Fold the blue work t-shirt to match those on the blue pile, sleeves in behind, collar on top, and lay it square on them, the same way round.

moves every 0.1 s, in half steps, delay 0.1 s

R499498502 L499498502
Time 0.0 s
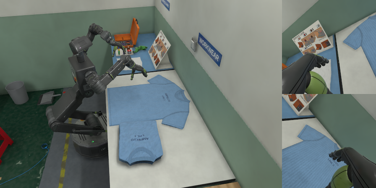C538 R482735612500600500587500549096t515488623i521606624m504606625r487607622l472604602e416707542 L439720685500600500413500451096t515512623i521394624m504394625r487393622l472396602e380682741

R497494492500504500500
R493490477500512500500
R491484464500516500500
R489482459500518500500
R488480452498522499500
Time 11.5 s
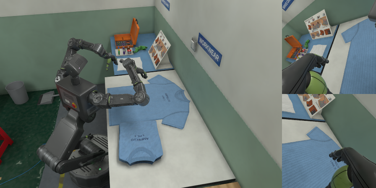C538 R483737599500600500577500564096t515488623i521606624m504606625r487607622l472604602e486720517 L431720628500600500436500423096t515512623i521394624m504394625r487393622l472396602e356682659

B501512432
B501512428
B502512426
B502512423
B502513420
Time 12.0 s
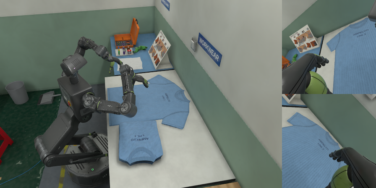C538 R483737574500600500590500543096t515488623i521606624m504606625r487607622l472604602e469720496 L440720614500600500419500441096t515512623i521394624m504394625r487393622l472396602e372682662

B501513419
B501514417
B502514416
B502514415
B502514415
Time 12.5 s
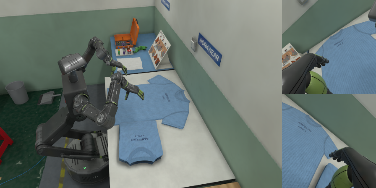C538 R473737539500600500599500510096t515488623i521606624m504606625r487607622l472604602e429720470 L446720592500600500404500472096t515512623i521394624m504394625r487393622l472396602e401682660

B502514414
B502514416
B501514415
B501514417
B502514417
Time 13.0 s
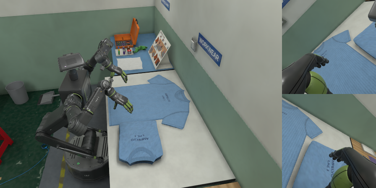C538 R453737512500600500597500477096t515488623i521606624m504606625r487607622l472604602e389720460 L444720571500600500400500505096t515512623i521394624m504394625r487393622l472396602e424682649

B502513420
B502513421
B501512424
B501512425
B501512428
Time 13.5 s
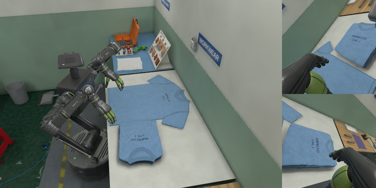C538 R428737494500600500586500450096t515488623i521606624m504606625r487607622l472604602e351720463 L437720552500600500406500534096t515512623i521394624m504394625r487393622l472396602e441682633

B501511432
B501511436
B501510439
B501509442
B501509446
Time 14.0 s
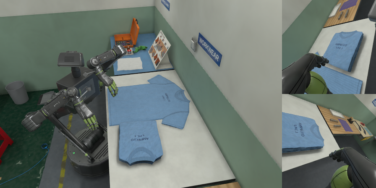C538 R404737485500600500572500430096t515488623i521606624m504606625r487607622l472604602e322720474 L427720540500600500417500556096t515512623i521394624m504394625r487393622l472396602e450682617

B501508452
B501507456
B501506461
B500506466
B500505471
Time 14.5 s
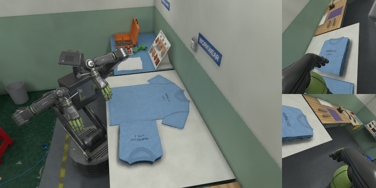C538 R389737482500600500560500420096t515488623i521606624m504606625r487607622l472604602e308720482 L420720533500600500426500568096t515512623i521394624m504394625r487393622l472396602e454682607

B500504476
B500503481
B500502486
B500501492
hold
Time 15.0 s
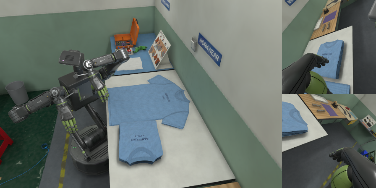C538 R381737482500600500554500416096t515488623i521606624m504606625r487607622l472604602e299720489 L416720530500600500432500573096t515512623i521394624m504394625r487393622l472396602e455682601

hold
Rt500501500i500499500m500499500r500499500l500499500 L505500504t500499500i500501500m500501500r500501500l500501500
R504500506t500512501i500488501m500488500r500488500l500491505 L518504509501502498500t500489501i500512501m500512500r500512500l500509505
R506502510t500512501i500486501l500492504 L534508512t500488501i500514501l500508504
R512502512500502500500t500514501i500487501m500488500r500489500 L546512516501504498500t500486501i500513500m500512500r500512500
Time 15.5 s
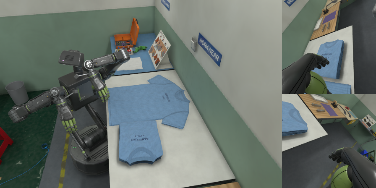C538 R381737483500600500554500416083t515498624i521595625m504597625r488597622l472598606e299720489 L419721531501600500432501574083t515503624i521405625m504403625r488403622l472402606e458683602

R513504515i500499500m500493500r500494500l501492503 L551514518502504496500i500501500m500507500r500507500l501508503
R514506518t500511501i500496500m500497500r500493500 L556514518502504496500t500489501i500505501m500503500r500507500l500505502
R515508519500502500500t500504500m500496500r500496500l500496501 L557516519502504496500t500496500i500505500m500504500r500504500l500504501
R519508520m500495500r500496500 L561518521504506495500i500504500m500505500r500504500
R522508524500502500500t500500499m500499500r500497500 L566518523503506495500i500502499
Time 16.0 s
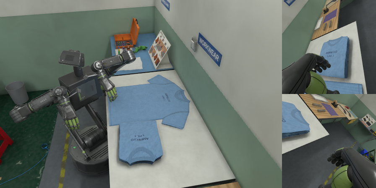C538 R384739486500600500552500415065t515509625i521588626m504589625r488589622l473586610e302718488 L433725535504600502435501576064t515491625i521414626m504411625r488412622l473412609e467688609

R523510527500502500500t501516499i500491500m500496500r500498500 L570518525503504495500t500488499i500505500m500503500e534522545
R524512529500504500500t500500499i500498500m500498500 L572520526503506495500t500501500i500501500m500501500
R525512532t500496500l500500499 L576520526503506495500t500502500
R526512533500504500500 L580522528503506495500
R528514534500504500500 L582522529503506495500
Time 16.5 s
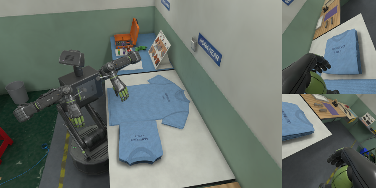C538 R391743495500600500550500413061t515509624i521585626m504585625r488586622l474582611e311715486 L456731542509599504440502580061t515491625i521415625m504415625r488414622l473412609e479698624

R530516535500504500500l498506498 L584524529503506493500
R532516535500504500500l498507498e546480498 L586524529503508493500
R531516537500504500500e547478500 L588524529504508495500
R532516540500504500500 L590526530503506495500
R532516540500504500500 L592526531503506493500e510534552
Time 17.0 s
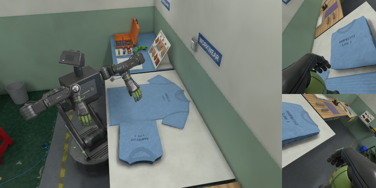C538 R399748503500600500546500411062t515508624i521585626m504585625r488586622l473584611e321711486 L477738549514599507445502584062t515491625i521415625m504415625r488414622l473412609e484707635

R533518538500504500500l500500499 L592526529503508493500e508532548
R533518538500504500500 L592524529503508493500e506532543
R532518540500504500500 L592526531503508493500
R532518540500504500500l499507498e555476515 L590526530503508493500
R533518538501504498500e551468523 L590524530503506493500
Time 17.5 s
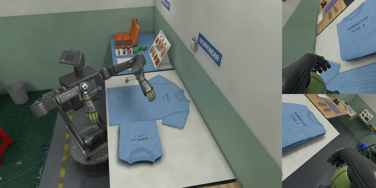C538 R409754515499600500542500409062t515508624i521585626m504585625r488586622l474581611e340706488 L506746558521597509452502588062t515491625i521415625m504415625r488414622l473412609e487718649

R531516537501504498500e552476521 L590524530503506493500
R529516536500504500500 L588524529503508493500
R529516536500504500500l499500500 L587524527503508493500
R527516535500504500500 L583524527503506493500
R526516533500504500500 L583522527503506493500
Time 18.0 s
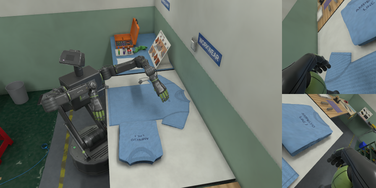C538 R417758524500600500539500408062t515508624i521585626m504585625r488586622l474583611e352702492 L529753565527596511458502591062t515491625i521415625m504415625r488414622l473412609e487723653

R525514532501504498500l499506498 L581520526502508492500
R525514530501504498500e540484528 L577520524502508492500
R522514528e534474534 L573520524503506493500
R520512527498502499500e533482532 L571518523503506495500
R519510525500504500500l500500499 L567516522503506495500e506506478
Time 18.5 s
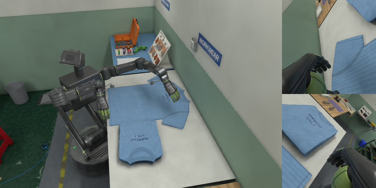C538 R425763533500600500536500407062t515508624i521585626m504585625r488586622l473585610e366699501 L553760573533594511464501593062t515491625i521415625m504415625r488414622l473412609e488728651

R518510522 L564516520503504495500e504502478
R515508519501502498500 L559516520503504495500
R514508518l498506498 L556514518503506495500
R510506516500502500500 L552512516503504495500
R508506515 L548510516503504495500
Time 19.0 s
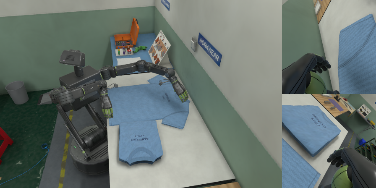C538 R430766538500600500533500406062t515508624i521585626m504585625r488586622l473583611e374700505 L571765578538592512468500595062t515491625i521415625m504415625r488414622l473412609e490730643

R508504511 L544510515503504495500
R505502507 L538508514
Rl500500499 L521502508501502498500
R497498501 L504498502
hold
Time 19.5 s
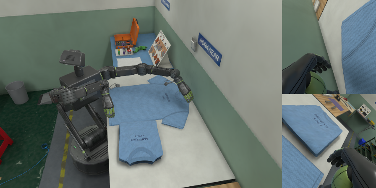C538 R432767540500600500533500406062t515508624i521585626m504585625r488586622l474581611e376700506 L579767580540591512471500596062t515491625i521415625m504415625r488414622l473412609e491731635

Rl499507498
R497498501
hold
L496496500
R494498499l500500499 L494494499
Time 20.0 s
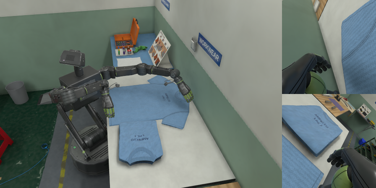C538 R432767540500600500533500406062t515508624i521585626m504585625r488586622l474584610e376700506 L579767580540591512471500596062t515491625i521415625m504415625r488414622l473412609e491731635

hold
L496494500
R498498499l498506498
R498498499500502500500l498507498
R498502499 L497500501
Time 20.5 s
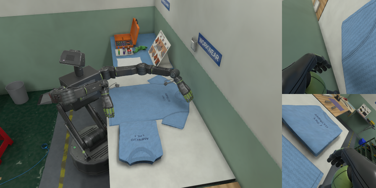C538 R431767540500600500533500406062t515508624i521585626m504585625r488586622l474582611e376700506 L579767580540591512471500596062t515491625i521415625m504415625r488414622l473412609e491731636

R497510501 L497506501
R496518503 L499514502498500499500
R496528503l500500499 L502524501496502498500
R495536502500502500500 L502532501496502498500
R495542502500504500500 L502536501496502498500
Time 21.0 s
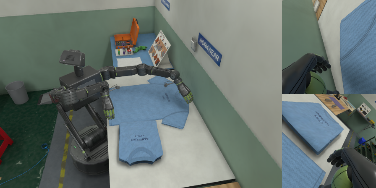C538 R431773540499600500532500405062t515508624i521585626m504585625r488586622l474581611e378703506 L580773581541591510472502596062t515491625i521415625m504415625r488414622l473412609e491734637

R496542503l499507498 L502534501496504498500
R496540503 L503534504496504498500
R496536503501502498500e515514505 L501530503
R497528501 L501522503498500499500
R496516500l499500500 L499512502
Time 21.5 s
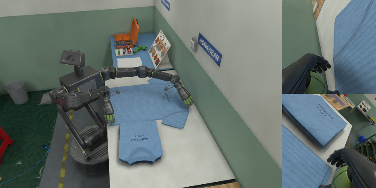C538 R431784541500600500530500404062t515508624i521585626m504585625r488586622l474584610e382708507 L581782581542591507474505596062t515491625i521415625m504415625r488414622l473412609e491739637

hold
hold
Rl499506498
hold
L497498501500502500500
R499502502500502500500 L497500501
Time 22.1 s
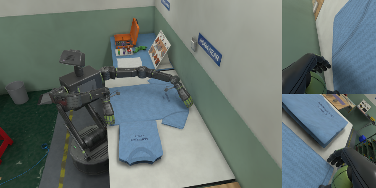C538 R431785541500600500530500404062t515508624i521585626m504585625r488586622l473584611e382709506 L581783581542591507474505596062t515491625i521415625m504415625r488414622l473412609e491740637

R499506502l500500499 L496504498500504500500
R498508504500502500500 L497506501500506500500
R497508505498504499500 L497508501500508500500
R497510505l499506498 L497508501498508499500
R498510504500502500500 L497508501500506500500
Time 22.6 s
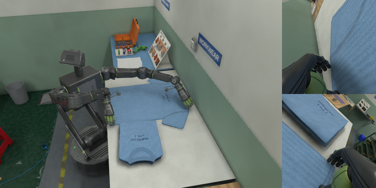C538 R431787542500600500527500404062t515508624i521585626m504585625r488586622l474581611e385710508 L581785581542591504479505598062t515491625i521415625m504415625r488414622l473412609e491742635

R498508504 L497504501500504500500
R498504504500502500500 L496500498500504500500
R497500501 L497500501
hold
hold
